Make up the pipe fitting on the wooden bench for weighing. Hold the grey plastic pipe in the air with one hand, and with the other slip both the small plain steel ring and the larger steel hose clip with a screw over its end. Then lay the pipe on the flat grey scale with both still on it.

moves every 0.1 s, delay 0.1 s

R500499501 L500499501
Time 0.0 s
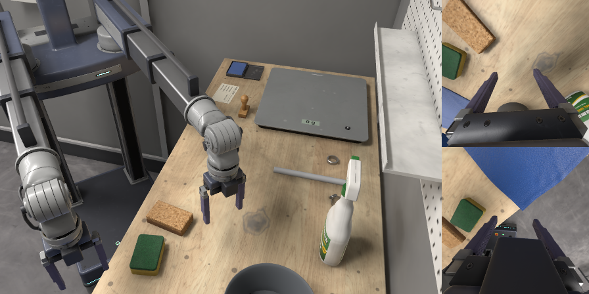C541 R425684354500600500413500451080e413621376 L500684396500600500587500549080e487621418

L501499506500499500500
L502499514501497501500
R504499503499499499500 L504498528502494501500
R510498507498498499497 L505498541503491502497
R521498515496497498500 L506498552504488503500
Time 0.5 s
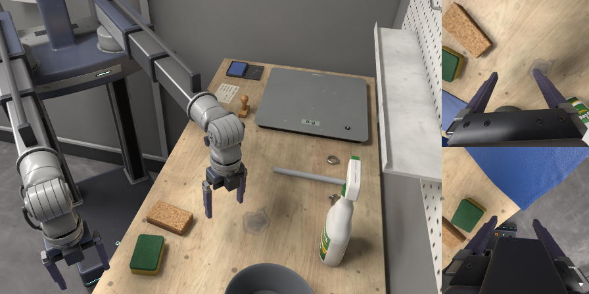C541 R426684354501600499413500451077e413621376 L501684402499600502585500553077e488621421

R533498522495495497500 L506498558505486504500
R542497527493493496500 L505497559505484504500
R547497529493493495496 L503497559505483505497
R548497531493493495500 L501497558506483506500
R548496531493493494500 L500496557506482506500
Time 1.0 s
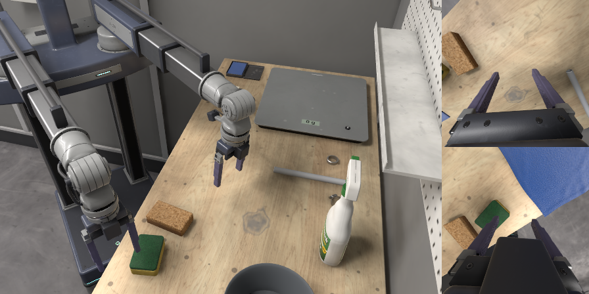C541 R447684367508599489419500442073e427621394 L503684433489599509566501575074e495621447

R549496531493492494500 L499496554505482506500
R548494531493492494495 L498495550505482507497
R549494531493492494500 L497495545505482507500
R548493530493492493500 L497494540504481508500
R549493530494492493500 L498493536503481508500
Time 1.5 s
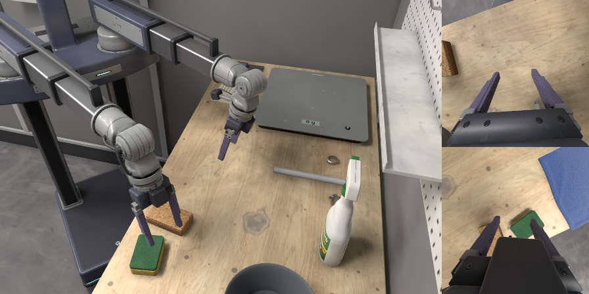C541 R471682382519596479427500431068e441622413 L503682457474596511540500592071e500622467

R548492530494493493496 L499493531503481508497
R548492530494493493500 L500493526503482508500
R548491530494493493500 L502492522502481508500
R548491531494492493500 L504492518501481508500
R548490530494492493495 L507491514501481508497
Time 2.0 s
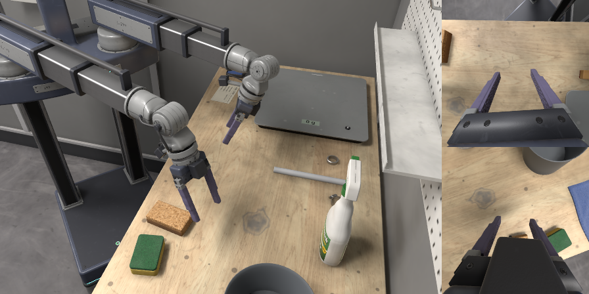C541 R493679395531591473435500424064e451622426 L503679468460592504511500599068e507622480

R548489530495492492500 L510491510500481508500
R548489530495492492500 L513490506500481508500
R547489530495492492500 L516490503499482508500
R547488530495493492496 L520489500498482508497
R547487530496493492500 L525489499498481508500
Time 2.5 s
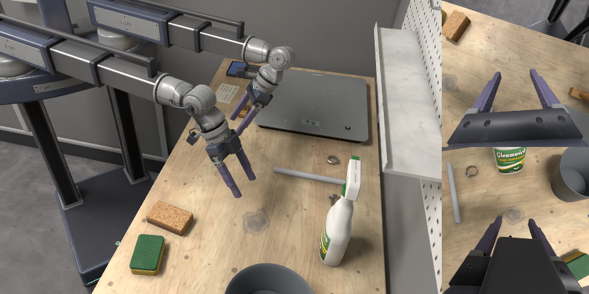C541 R516674410546584470446500416055e465622440 L510675472449585489480500598062e518622491

R547487530496493492500 L529489497498481508500
R547487529496492492500 L533488494497481507500
R546486529496492492495 L538488492496481507497
R546485529496492492500 L544487492496481507500
R546485531496493492500 L548487492495482507500
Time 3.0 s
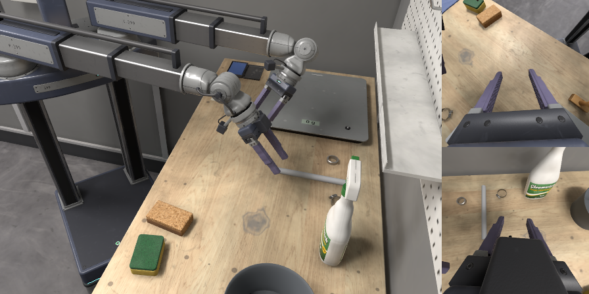C541 R540669425560575471457500410050e478622452 L526670470445577468449500586059e535622499

R546485530497493492500 L551487492495482506500
R546484530497493491496 L553487492495483505497
R545484528497492491500 L554488493495484505500
R543484527497493492500 L554488493495485504500
R535487522498494493500 L554488495495485504500
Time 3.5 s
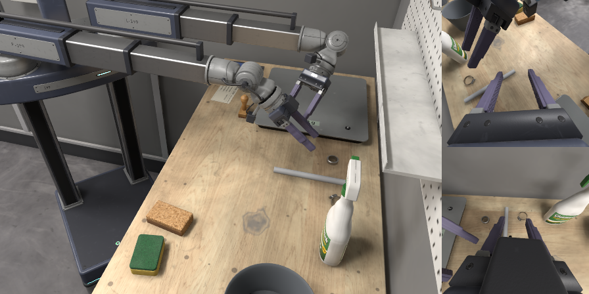C541 R563662439572564475468500405046e492622462 L552665466450568447427500568056e557622507

R525489517499496495500 L554488496495486503500
R513493510500497497500 L553489497495487503500
R505496504 L551490498496488502497
R500497500500500499500 L543491499496490502500
L532492499497493501500
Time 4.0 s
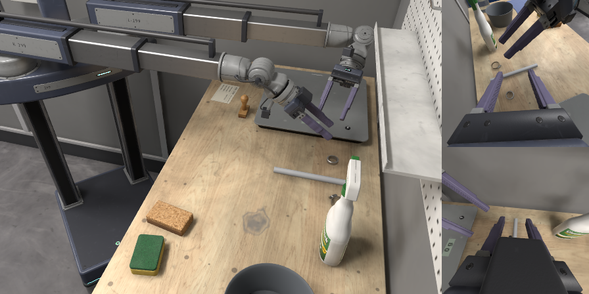C541 R573659445577560478473500404046e500622466 L580660464461561431413500550053e580622514

L519494500498496501500
hold
L500498500500499500500
hold
hold
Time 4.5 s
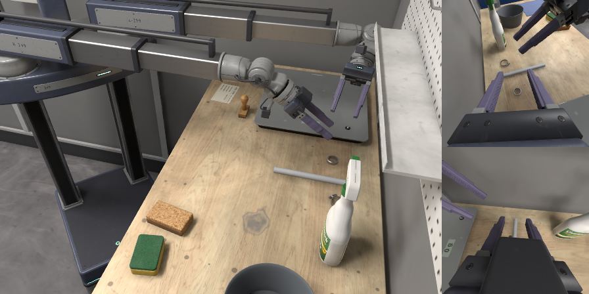C541 R572659445577559478473500404046e500622466 L586659465463559429411500546053e584622515

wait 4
R498498500
L498497500
R498498500
hold
hold
R498499500 L499499500
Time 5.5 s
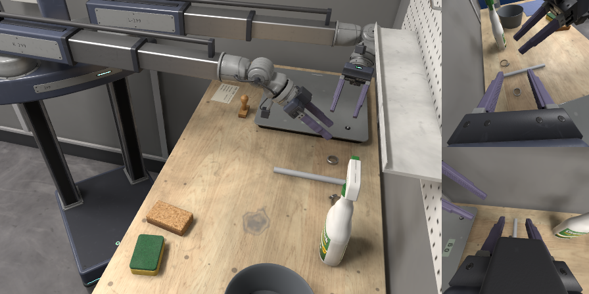C541 R572659445577559478473500404046e499622466 L585659464463559428411500546053e584622515

R498504500e500506500 L499504499e500506500
R499512500e500514500 L499512499e500514500
R499521500e501521500 L499521500e500521500
R499527500e503525499 L499527500e499525499
R499530500e503525499 L499529500e499525498
R499529500e503525499 L498528500e499525498
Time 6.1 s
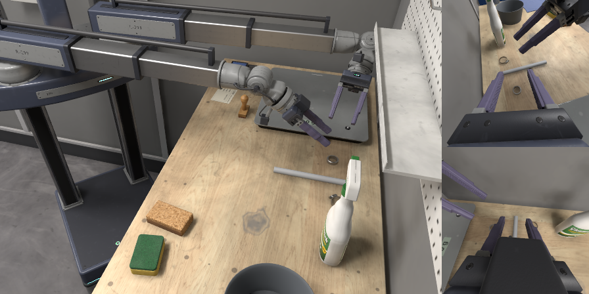C541 R572666445577560478473500404046e499629466 L585666464463560429411500546053e584629515

R499527500e502524499 L498527500e499524500
R499526500e501524500 L499526500e500524500
R499525500e501524500 L499525500e501524500
R499526500e501525500 L499525500e501525500
R498526500e500525500 L499525500e500525501
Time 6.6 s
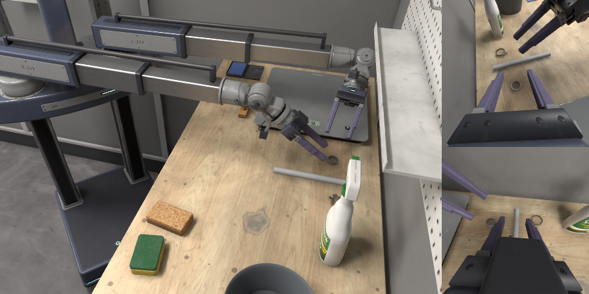C541 R572681445576561478473500404046e500644466 L585681464463561429411500546053e583644514

R499522500e499524500 L499522500e501524502
R499516500e498521501 L499516500e502521503
hold
hold
hold
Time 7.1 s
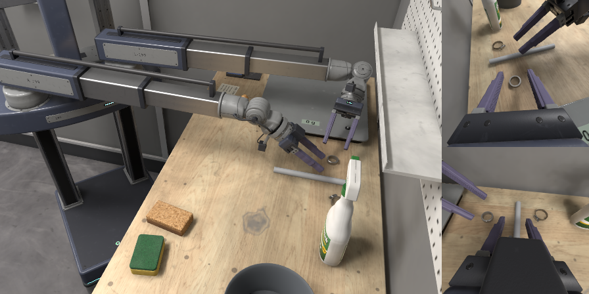C541 R572689445577559478473500404046e499652466 L585689464463559428411500546053e584652515

hold
hold
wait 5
R498501499500500501500 L499501499501500499500
R498505498501500504500 L499505498503500498500
R498511496502500507500 L499511496507500496500
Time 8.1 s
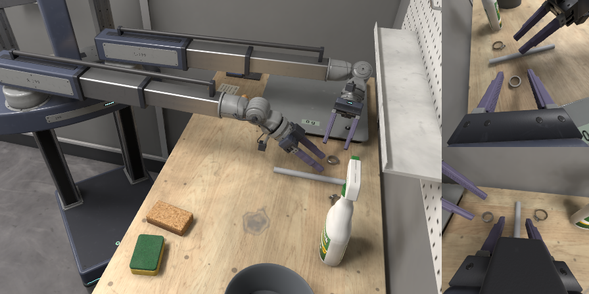C541 R572689445577560478473500404046e499651466 L585689464463560429411500546053e583651515

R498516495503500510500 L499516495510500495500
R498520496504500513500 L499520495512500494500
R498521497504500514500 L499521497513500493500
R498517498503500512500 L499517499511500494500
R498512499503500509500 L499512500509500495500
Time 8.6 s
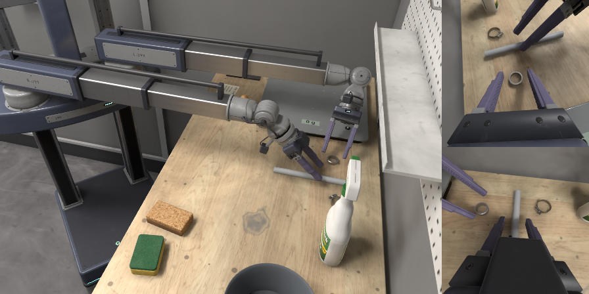C541 R572698443566573481473500404046e506651462 L585698462468573440411500546053e580651507

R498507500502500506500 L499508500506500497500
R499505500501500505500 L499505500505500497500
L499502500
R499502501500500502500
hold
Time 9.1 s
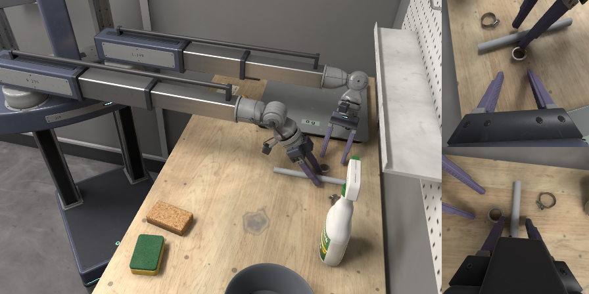C541 R571701443558580484473500404046e511651460 L585702462473581448411500546053e578651502

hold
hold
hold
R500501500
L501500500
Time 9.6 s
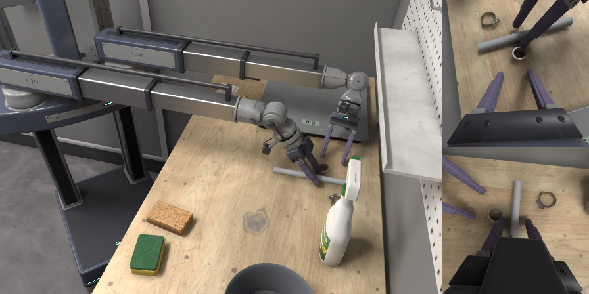C541 R571701443558580484472501404046e511651460 L585702462473581448411500546053e578651502

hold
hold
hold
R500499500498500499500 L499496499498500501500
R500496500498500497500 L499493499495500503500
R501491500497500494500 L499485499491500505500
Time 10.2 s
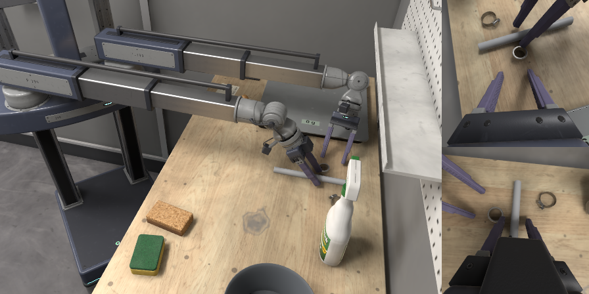C541 R571701443559580484472501404046e510651460 L585702462473580447411500546053e578651503

R500487500497500492485 L499478499488500506500
R499486501497500492500 L498473499486500507500
R499488501498500494500 L498472499486500507500
L499476500489500506500
R499496500 L499483500492500504500
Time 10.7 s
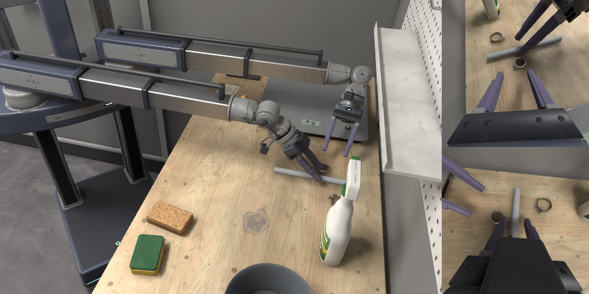C541 R571697443566572481472500404035e506652462 L585693462465566433411500546053e582652510

L499490499
hold
hold
hold
L499497501500500500500
hold
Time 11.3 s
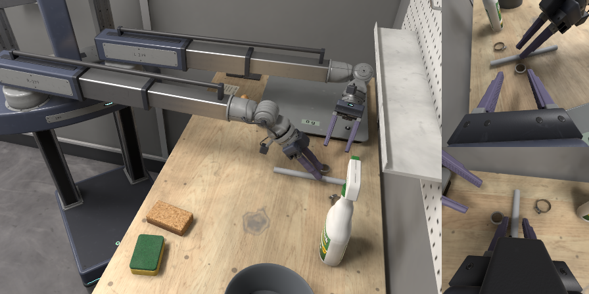C541 R571697443567572481472500404031e505652463 L585689462463560429411500546053e584652512

R499501499500500502500
R499504499501500504500
R499508499502500506500
R499509499502500507500
R499509499502500507500
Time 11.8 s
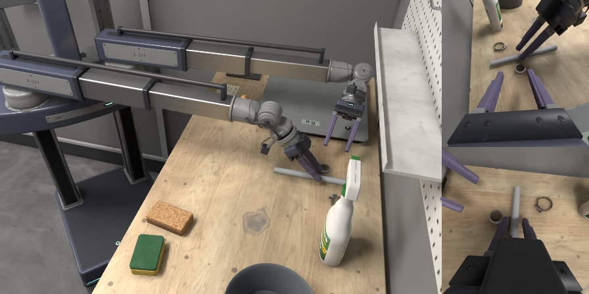C541 R571699443563576482472500404031e507652462 L585689462463559428411500546053e584652513

R499507500502500506500
hold
hold
hold
R499498500500500500469
hold
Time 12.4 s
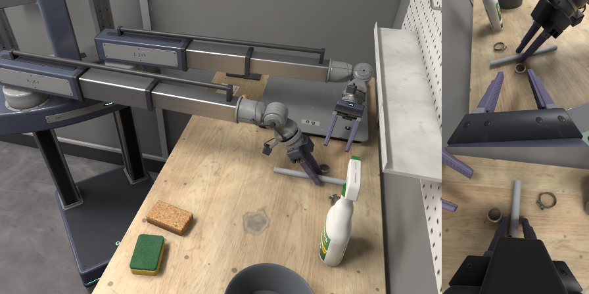C541 R571702443558580484472500404031e511652460 L585689462463559428411500546053e584652513

hold
hold
hold
hold
L498498499
R499495500499500498500 L494498495
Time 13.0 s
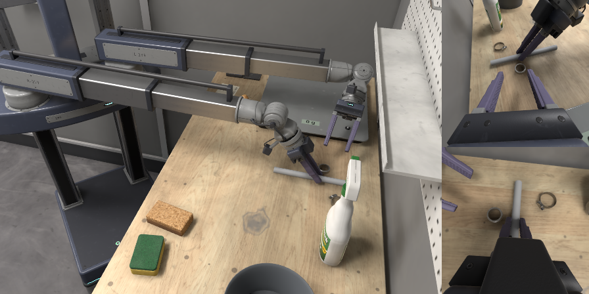C541 R571702443558580484472500404018e511652460 L585689462463559428411500546053e584652513

R498490500498499495500 L490497490
R495483498497497490500 L483497483
R491477496497494486500 L478497478500499500500
R486474495497490485500 L479497479
R482473494497487485500 L485497485
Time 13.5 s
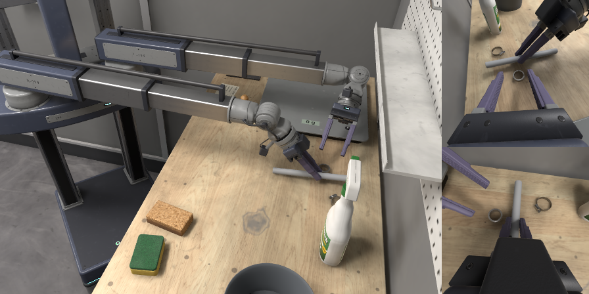C541 R570697442567572483476500403018e504652460 L580689456463559428411500546053e578652508

R479474492498485486500 L492497492
R477476491499483487500
R475478491500482489500 L499498500
R474479491500481490500
R474481491501481491500
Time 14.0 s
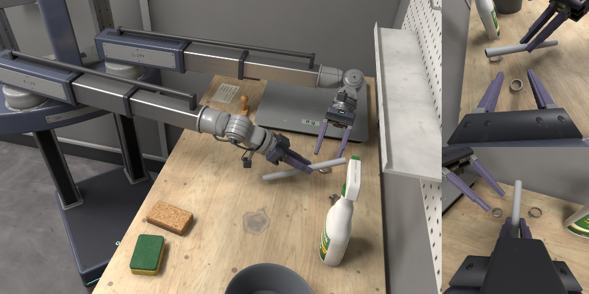C541 R560686438583555501501500400018e485652448 L576689452463559428411500545053e575652504

R474481491502481491500
R473482491502480492500
R472483491502480492500
R472484491502480493500
R472485491503480494500
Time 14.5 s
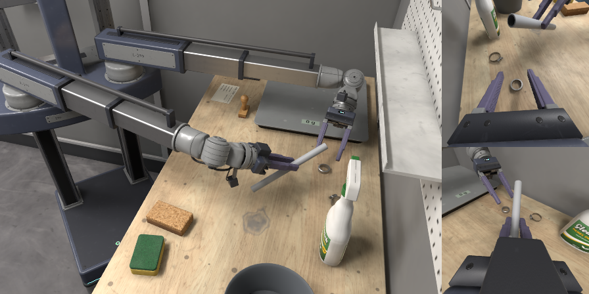C541 R548678434586542530533500406018e473652429 L576689452464559428411500545053e575652504

R472486491503480495500
R471486490503480495500
R471487490503479495500
R471487490504479496500
R472488490504480497500
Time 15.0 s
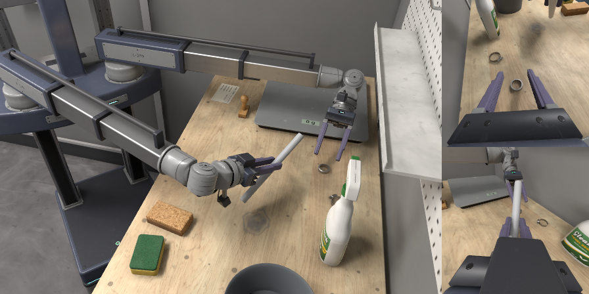C541 R534672429574533559562499422018e468652408 L576689452464559428411500545053e575652504

R473489492503482497500
R478491493502486498500
R484493495502490499500
R491496497501494499500
hold
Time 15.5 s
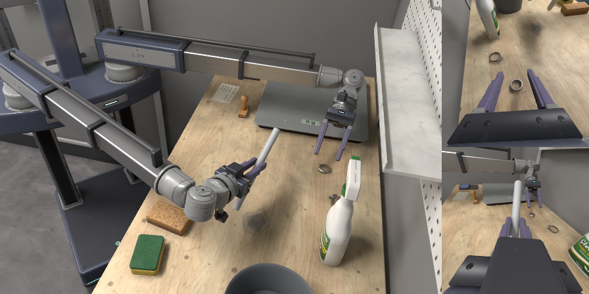C541 R523668425557526578581500441018e469652393 L576689452464559428411500545053e575652504

hold
hold
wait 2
R500498501 L498497501
hold
hold
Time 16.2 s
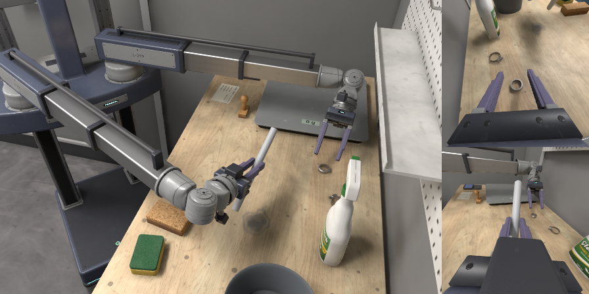C541 R523668425555526579582499443018e469652392 L576689452464559428411500545053e575652505

R498499500
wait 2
L499501500501500499500
L499505500503500498500
L499512500507500496500
L499517500510500495500
L500521501512500494500
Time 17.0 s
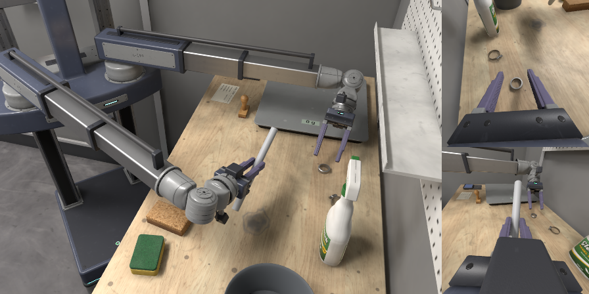C541 R523668425555526579582499443018e469651393 L576691452465563431411500545053e574651503

L500521501513500493500
L500518501512500494500
L499512500509500495500
L499507500507500496500
L498505500505500497500
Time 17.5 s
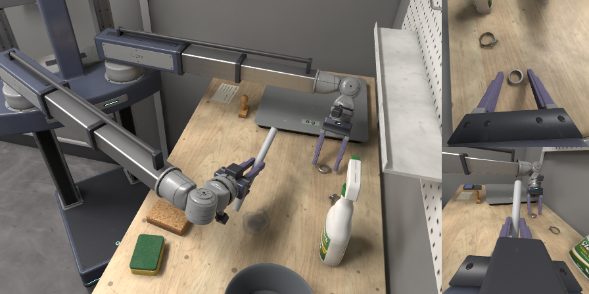C541 R523668425555526579582499443018e469652393 L577701452472578444411500545053e571652496

hold
hold
L499498501
hold
hold
L499498500
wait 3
L499498500500500500474
hold
hold
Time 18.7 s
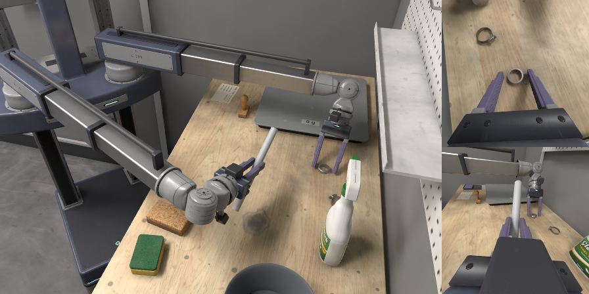C541 R523668425555526579582499443018e469652393 L577703452473581447411500545053e570652494

hold
hold
hold
hold
hold
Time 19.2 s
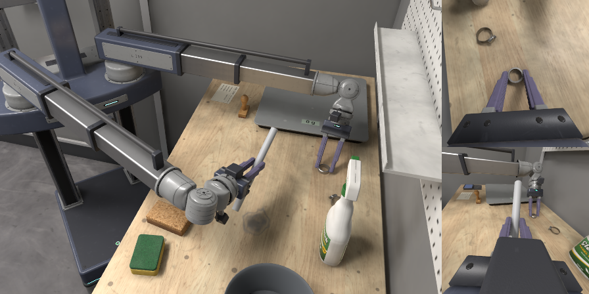C541 R523668425555526579582499443018e469652393 L577703452473581447411500545032e570652494

L499496500499500500494
L498493500497500501500
L498487500493500503500
L497481500489500505500
L495474499486500507500
L493470499484501508500
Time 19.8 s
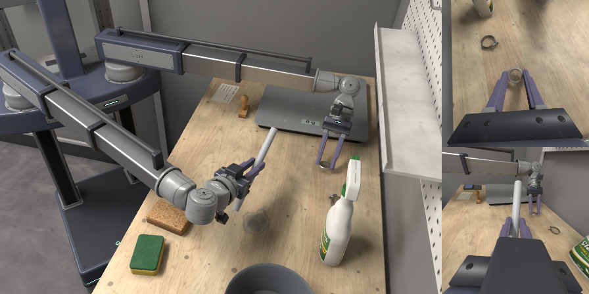C541 R523668425555526579582499443018e469652393 L576698452470573439411501545032e571652498

L490466500483501509500
L488463500483501509500
L485462501483502509500
L484460501483502509500
L481459501483502509500
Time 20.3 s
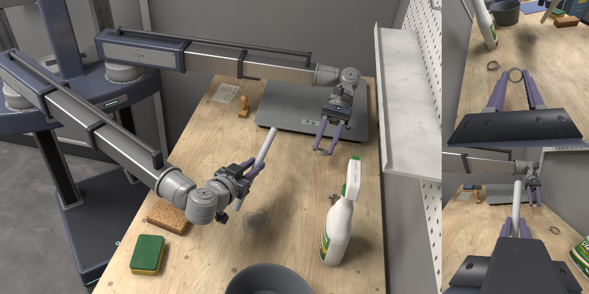C541 R523668425555526579582499443018e469652392 L571682452459548423412500547032e573652507

L478457501483503510500
L476457501483503509500
L474456502483503509500
L470456501483503510500
L467455501483504510500
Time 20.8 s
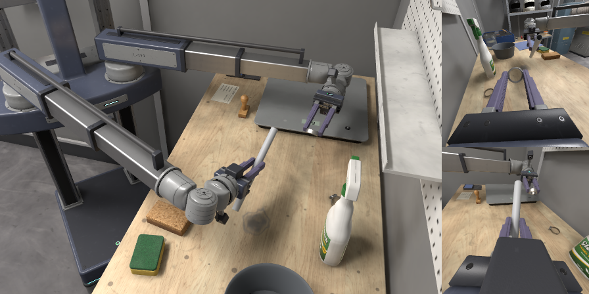C541 R523668425555526579582499443018e469652393 L561663453450518415414500550032e568652512

L464457497484504510500
L461460494485504509500
L459469488489504507500
L461482483494503504500
L469495481499502501500
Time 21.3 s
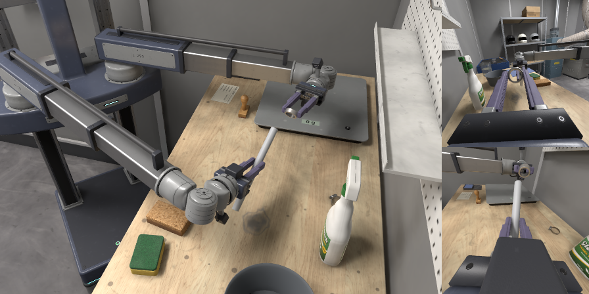C541 R523668425555526579582499443018e469652393 L543646450444491417417500556032e555652510

L479503483502501499500
L489505489503500498500
hold
hold
hold
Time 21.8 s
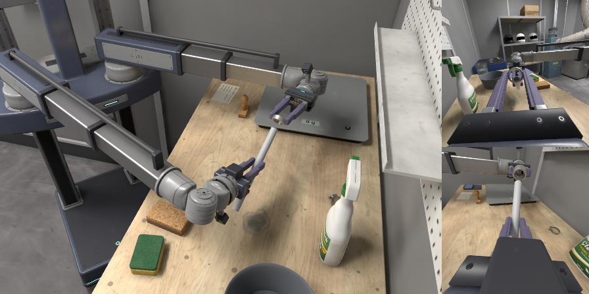C541 R523668425555526579582499443018e469652393 L536648444443493418418500557032e547652504

L497502499501500499500
L495505497502500498500
L493507495503500497500
L493509493504500497500
L492510491505500497500
L491510489505500497500
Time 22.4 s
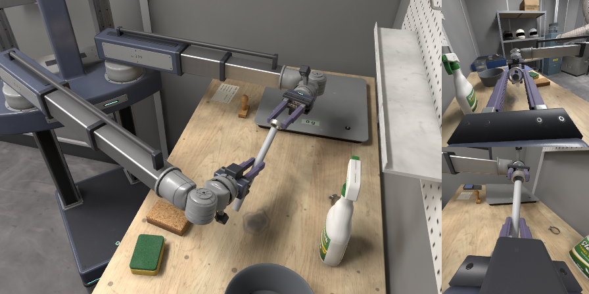C541 R523668425555526579582499443018e469652392 L534651442443497418418500557032e546652503

L489512485505500496500
L487514483506500495500
L486516482507500495500
L487516484507500495500
L490512488505500496500
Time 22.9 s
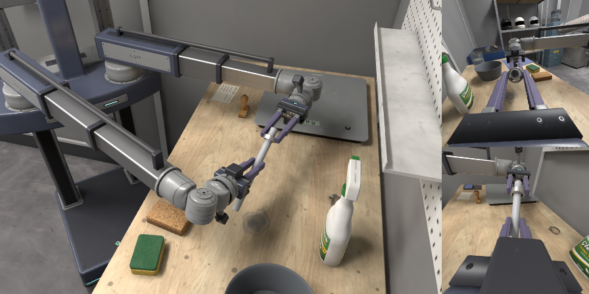C541 R523668425555526579582499443018e469652393 L529657435443508418418500557032e542652497

L494508493504500497500
L497503497
L498500499
hold
hold
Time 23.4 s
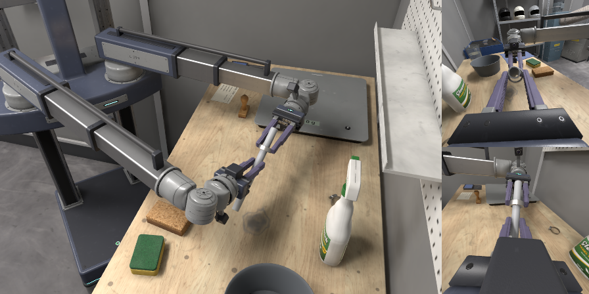C541 R523668425555526579582499443018e469652393 L527662431444515419418500557032e539652493

L499498500500500500521
hold
hold
hold
hold
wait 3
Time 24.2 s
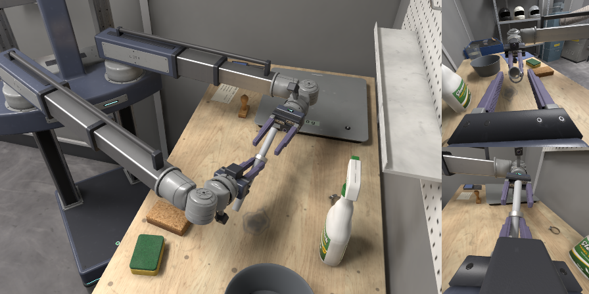C541 R523668425555526579582499443018e469652392 L527662431444515419418500557053e539652493

L501498504
L505499510
L514499518500499499500
L525500525501497499500
L537503527502494499500
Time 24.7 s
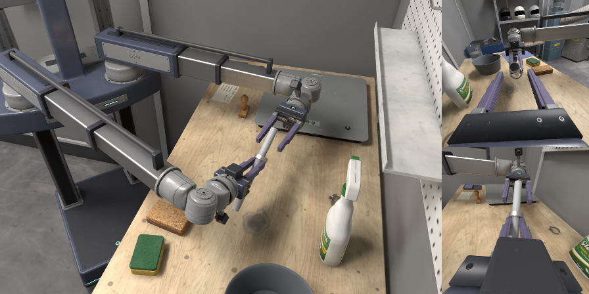C541 R523668425555526579582499443018e469652393 L532662437445516418417500556053e543652499

L545506521503491498500
L549509508505488497503
L550512494506484497500
L547513481507482497504
L544514472507481497500
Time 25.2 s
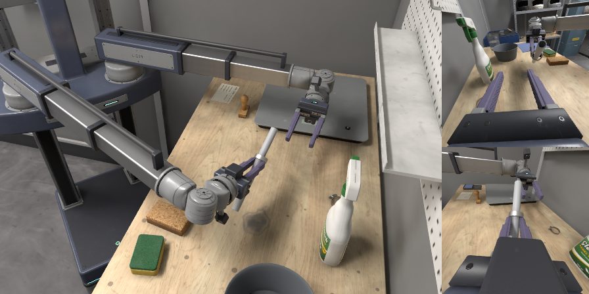C541 R523668425555526579582499443018e469652392 L554666440462523411408500539055e553652505

L540515468508481498500
L538518466509481498500
L535521468511482498500
L532525471513484498500
L526528477515487498503
